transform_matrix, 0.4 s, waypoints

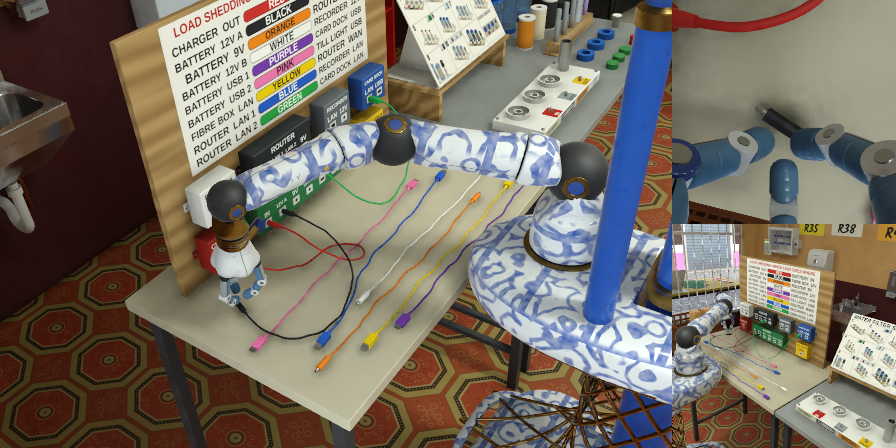R 554 421 49, 16 -5 -99, -93 34 -17, 12, tips 0 -15 145, 12 7 144, -11 6 144. Base. Camera -273 1089 975, 52 -61 -60, -80 -60 -8
matrix: -0.340 -0.927 0.157 0.554 -0.940 0.336 -0.054 0.421 -0.003 -0.166 -0.986 0.049; gripper: 0.012; thumb: 0.000 -0.015 0.145; index: 0.012 0.007 0.144; middle: -0.011 0.006 0.144
base: 0.000 0.000 0.000

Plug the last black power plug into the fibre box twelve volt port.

matrix: -0.365 -0.918 0.158 0.556 -0.931 0.360 -0.059 0.423 -0.002 -0.168 -0.986 0.024; gripper: 0.020; thumb: 0.000 -0.018 0.147; index: 0.016 0.009 0.146; middle: -0.015 0.009 0.146
